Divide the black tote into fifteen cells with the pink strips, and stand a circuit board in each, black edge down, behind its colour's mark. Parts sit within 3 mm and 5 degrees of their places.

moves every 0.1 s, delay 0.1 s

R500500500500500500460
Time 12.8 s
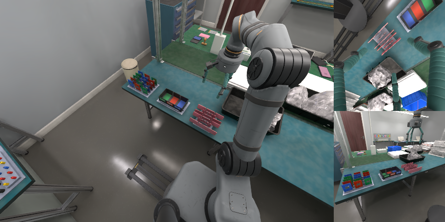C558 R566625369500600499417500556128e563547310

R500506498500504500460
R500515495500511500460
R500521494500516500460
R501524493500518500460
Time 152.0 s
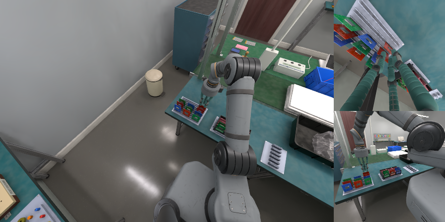C558 R565680379500600499556501583022e562569334

hold
hold
hold
R500507500
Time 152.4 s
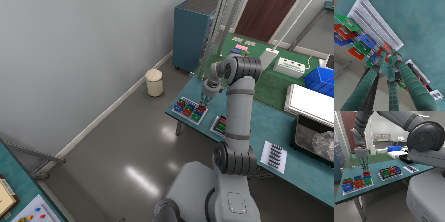C558 R565679379500600499556501583022e562569333

R500514500
R500516500
R500513500500500500478
R500509500
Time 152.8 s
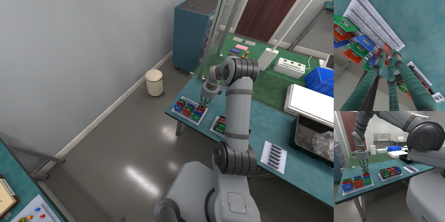C558 R565685379499600499556501583022e562571335

R500506500
hold
hold
hold
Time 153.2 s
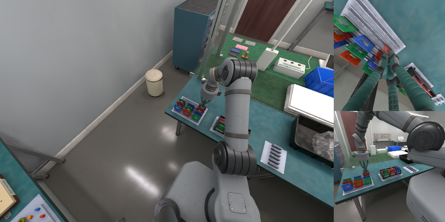C558 R565687379499600499556501583006e563573336

hold
R500487500
R500473500
R500460500
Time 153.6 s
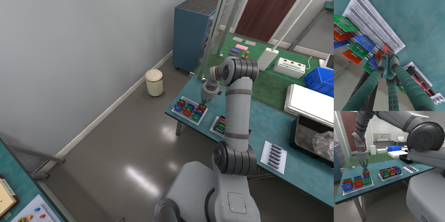C558 R565681379499600500556501583005e562570334

R501454497
R509456490
R518465480e514476475
R528480470
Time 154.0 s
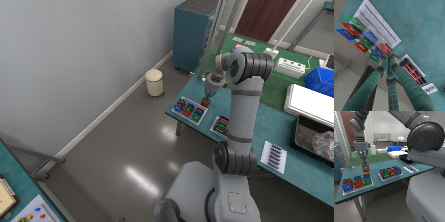C558 R568665377500600500556500583005e563561328

R534493464
R535500461
R534500461
R534500462
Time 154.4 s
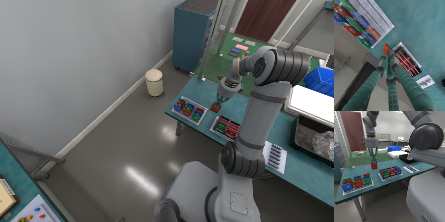C558 R583662359499600500556500583005e574551314

R535500462
R535500462
R534501462
R533507464
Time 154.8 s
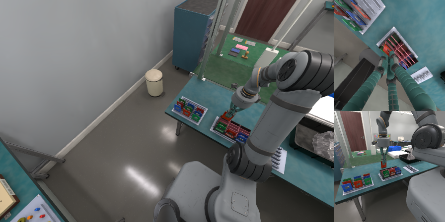C558 R596661345499600500556500583005e580548306

R530514467
R520520478
R510521489
R503514497
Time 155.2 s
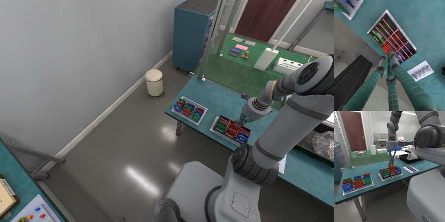C558 R607668334499600500556501583005e589547301

hold
hold
hold
R500511500
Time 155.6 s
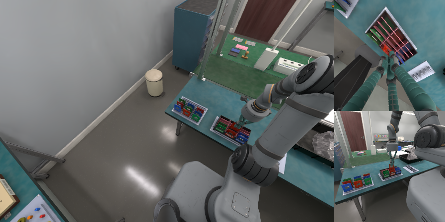C558 R608670333499600499556501583005e591549303

R501522500
R501528500
R500526501
R500520500
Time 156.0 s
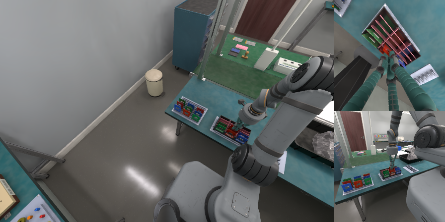C558 R608681333499600499556501583005e595554310

R500514500
R500509500
R500505500
R500502500
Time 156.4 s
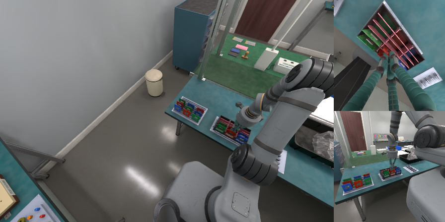C558 R608685333499600499556501583005e596557312

R500501500500500500510
R500500500500500500507
hold
hold
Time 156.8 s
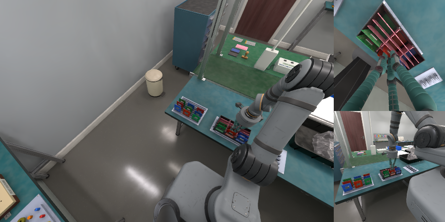C558 R608686333499600499556501583013e597557313

hold
hold
hold
hold
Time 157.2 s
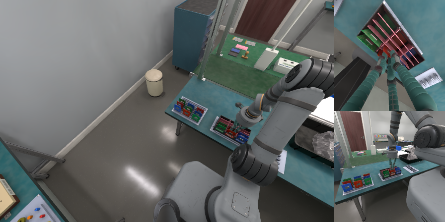C558 R608686333499600499556501583013e597557313

R499486500
R496474502500500500509
R482476513
R467486525
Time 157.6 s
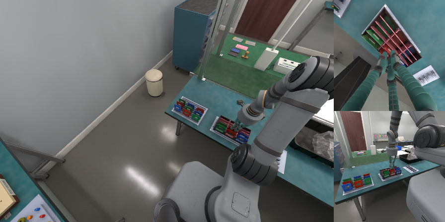C558 R606679334499600500556501583014e594554310

R459494533
R457498534
R457500533
R458501532
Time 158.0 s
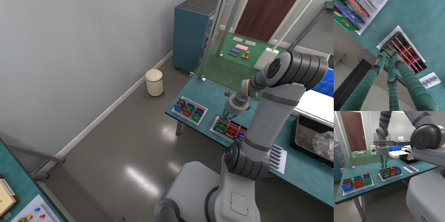C558 R587676349500600499556501583022e578554317

R457501533
R457501534
R457501533
R458500533
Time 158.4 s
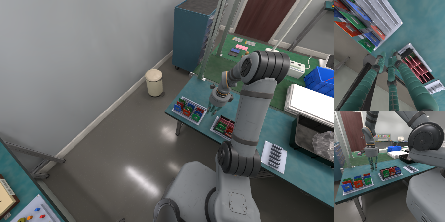C558 R571677362500600499556501583022e568557323

R458500533
R457501533
R457501533
R458500533
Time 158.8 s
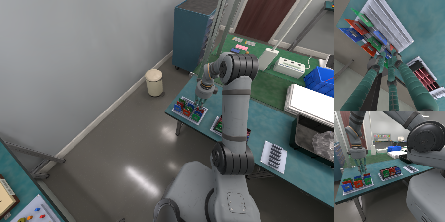C558 R550677377500600498556501583022e552566332

R458501533
R459502532
R465504528
R474505522
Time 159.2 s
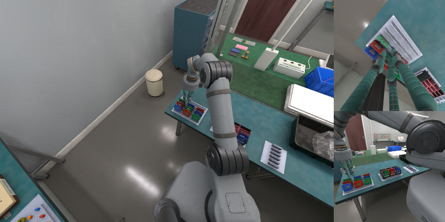C558 R535678389500600498556501583022e544575337

R486504513
hold
hold
hold
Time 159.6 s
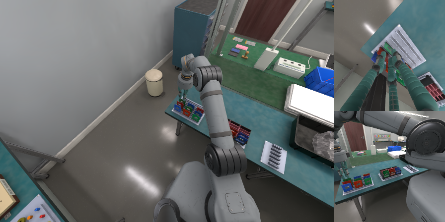C558 R529679393500600499556501583022e539582340

hold
hold
R500500501
hold
R500500501
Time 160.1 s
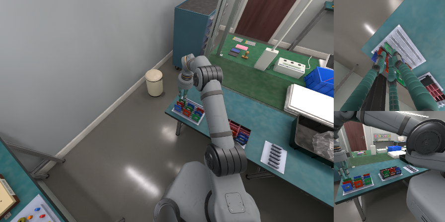C558 R529679394500600499556501583022e539582340

hold
hold
R500508499
R500515499
R500516500
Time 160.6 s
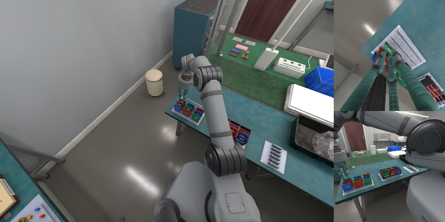C558 R529681394500600499556501583022e539584341

R500513500500500500478
R499509500
R499505500
R500502501
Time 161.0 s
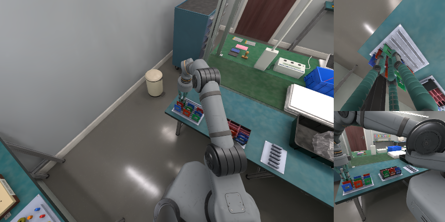C558 R529686393500600499556501583011e538586342

hold
hold
hold
hold
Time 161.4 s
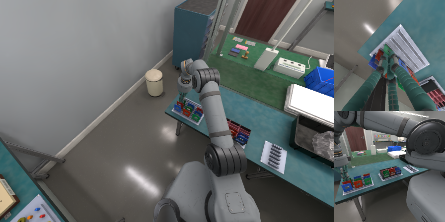C558 R529686394500600499556501583006e538586342

R500486500
R500471500
R500456500
R502451497
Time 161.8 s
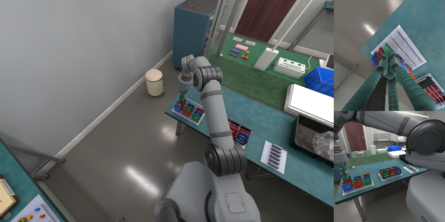C558 R529678394500600499556501583005e539583341

R514456489
R528468480
R539483472
R545494469
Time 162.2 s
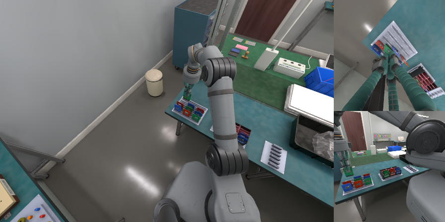C558 R537662388500600500556500583005e543569334

R545500468
R545500468
R545500468
R545500468
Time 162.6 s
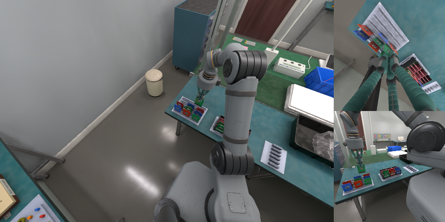C558 R559661373499600500556500583005e558556323

R545500469
R545500469
R545500468
R545501468
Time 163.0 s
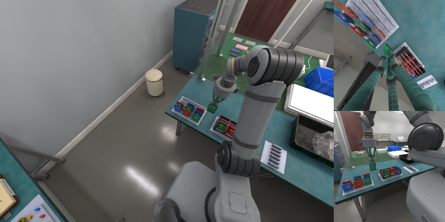C558 R578661359499600500556501583005e570550314

R544505470
R541511473
R528519481
R514523490
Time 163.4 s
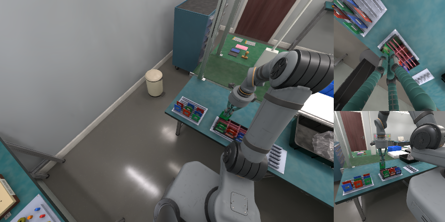C558 R594664349499600500556501583005e578549309

R504516497500500499500
hold
hold
hold
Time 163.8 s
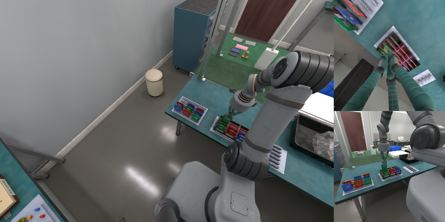C558 R596670347500600500556501583005e582551311

R500511500
R500523500
R500528500
R500526500
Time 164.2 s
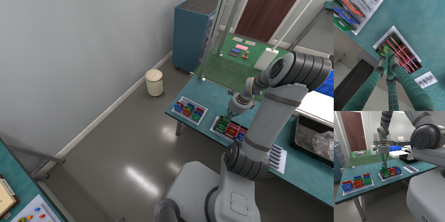C558 R596676347499600499556501583005e583554314

R500521500
R500515500
R500509500
R500505500
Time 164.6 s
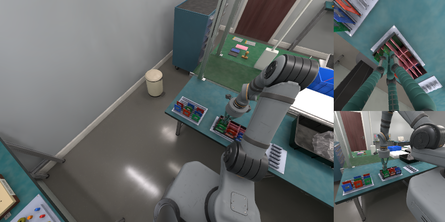C558 R596685347499600499556501583005e585559320

hold
R500500501500500500510
R500500501500500500507
hold
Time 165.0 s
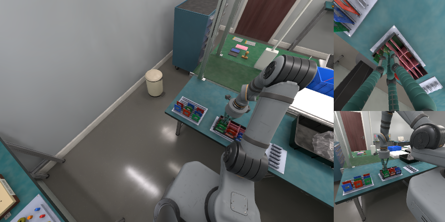C558 R596685347499600499556501583013e586560321

hold
hold
hold
hold
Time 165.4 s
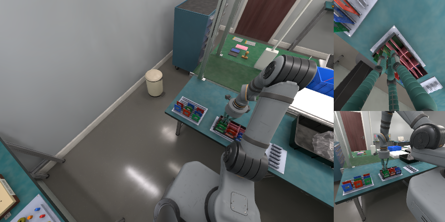C558 R596685347499600499556501583013e586560321

hold
R500500499
hold
hold
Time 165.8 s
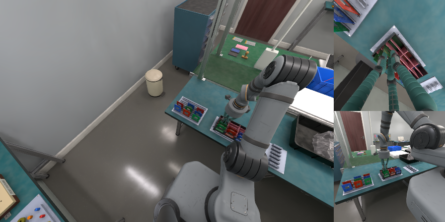C558 R596685347499600499556501583013e586560321

hold
hold
hold
hold
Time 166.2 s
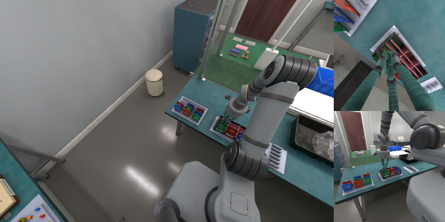C558 R596685347499600499556501583013e586560320

hold
hold
R500487500
R497475502500500500509
R482476511
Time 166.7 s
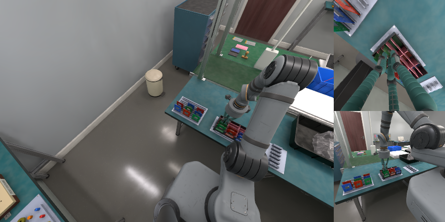C558 R596682347500600500556501583013e584556317

R467485523
R458495530
R456500531
R457501529
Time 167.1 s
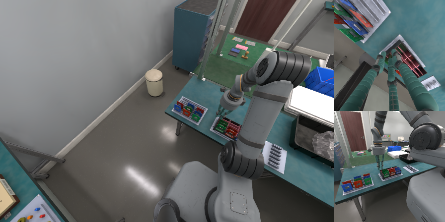C558 R582676357500600499556501583022e572557322

R458501530
R457502530
R456502530
R457502530
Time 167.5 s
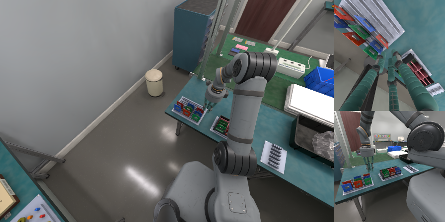C558 R563677370500600499556501583022e559562329

R459502530
R465504525
R474506519
R486505510
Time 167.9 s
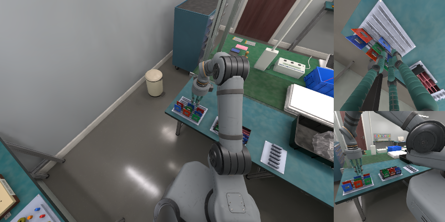C558 R549678380500600499556501583022e551568334

hold
hold
hold
R500507501
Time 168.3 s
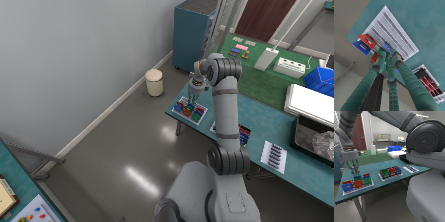C558 R545679383500600499556501583022e548571335

R500514501
R500516500
R500513500500499500478
R500509500
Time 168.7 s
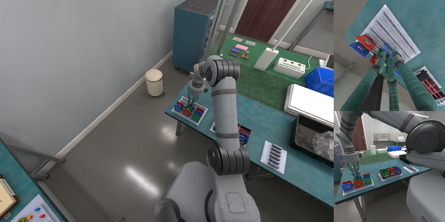C558 R545684383500600499556501583022e548573337

R500505500
R500502500
R500501500
hold
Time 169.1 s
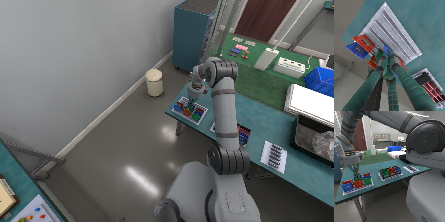C558 R545687383500600499555501583006e548575338

hold
R500488500
R500473500
R500459500
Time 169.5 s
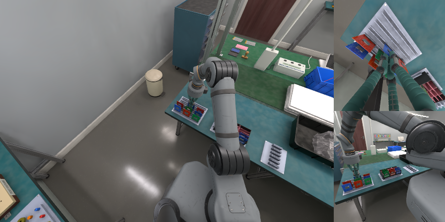C558 R545685383500600499555501583005e548574337

R502453498
R512456492
R523465484
R534480476
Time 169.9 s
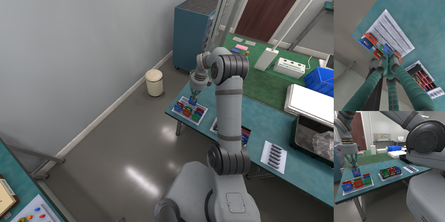C558 R547667382500600500555500583005e550563330

R541493472
R543500470e530485482
R543500470
R543500470
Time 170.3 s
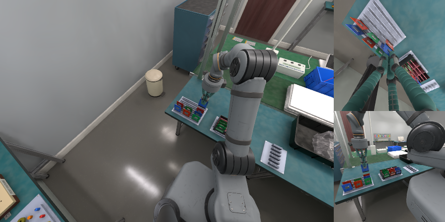C558 R563661371500600500555500583005e561555321

R543500471
R543500471
R543500471
R543500470
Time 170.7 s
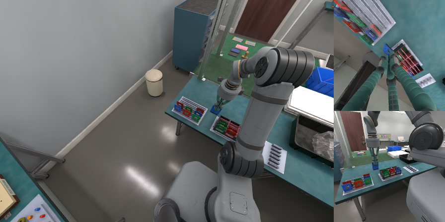C558 R584661356499600500555501583005e575549311

R543500470
R542500471
R542500471
R543500471
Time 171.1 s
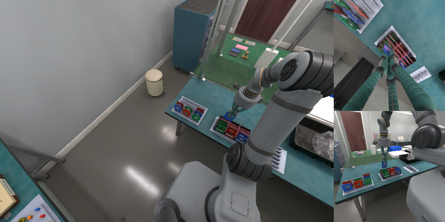C558 R600661345499600500555501583005e583548305

R542501471
R541506472
R537513474
R525519483
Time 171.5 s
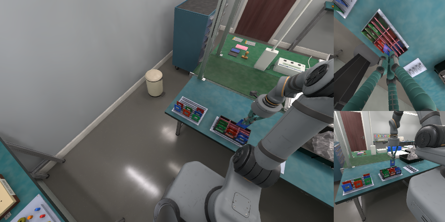C558 R618662333499600500555501583005e594547298

R512522492
R504514498
R501504500
hold
